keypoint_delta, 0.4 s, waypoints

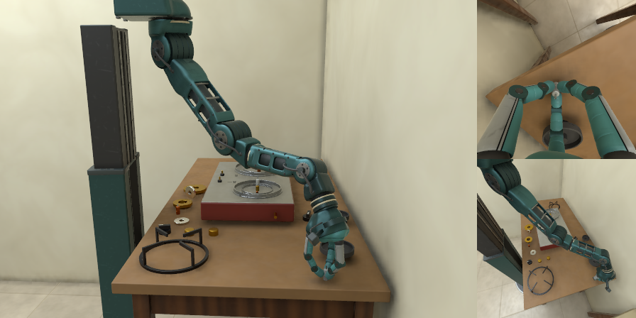R 204 502 886, 0 100 0, -48 0 88, 7, tips 0 -12 152, 9 5 152, -11 6 152. Base. Camera 527, 0 24 97, 100 1 0

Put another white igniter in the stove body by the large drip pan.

R495464536496499506503499494t500507497i491495495m509495496 B500500500
